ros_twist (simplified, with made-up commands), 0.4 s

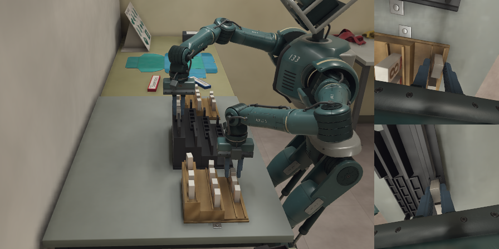R 520 68 157, 1 1 -100, 100 0 1, 15. L 351 305 46, 1 0 -100, -100 6 0, 27. Base. Camera 559 1371 758, -5 -89 -45, -100 5 2

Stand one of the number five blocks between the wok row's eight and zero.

right_twist: {linear: {x: 0.000, y: 0.000, z: 0.000}, angular: {x: 0.00, y: 0.00, z: 0.00}}
right_gripper: {position: 0.030}
left_twist: {linear: {x: 0.000, y: 0.000, z: 0.000}, angular: {x: 0.00, y: 0.00, z: 0.00}}
left_gripper: {position: 0.000}
cmd_vel: {linear: {x: 0.000, y: 0.000}, angular: {z: 0.000}}
